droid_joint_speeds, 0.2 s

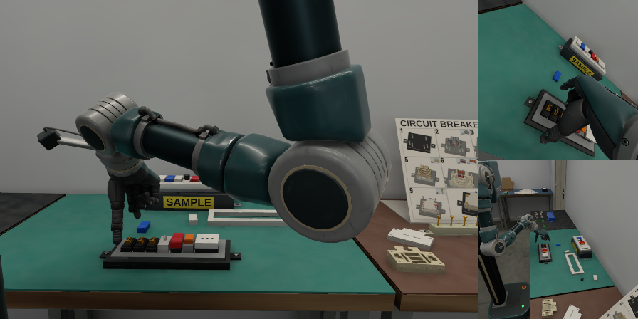R joints 3 20 -55 115 -17 -79 59, 360 18 67, 0 1 -100, 100 0 0, 71, tips 15 -13 123, 15 104 124, 7 43 74, -10 40 66, -22 39 59. Torso joints 875. Base. Camera -224 -176 309, 98 -1 -19, -1 -100 2

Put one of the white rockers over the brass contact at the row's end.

[0.07, 0.03, 0.07, 0.06, 0.13, -0.05, -0.09, 0.31, 0.000, 0.024, 0.003, 0.000, -0.023, 0.007, 0.000, 0.000, 0.000, 0.000, 0.000, 0.000, 0.000, 0.000, 0.000, 0.000, 0.000, 0.000, 0.00]
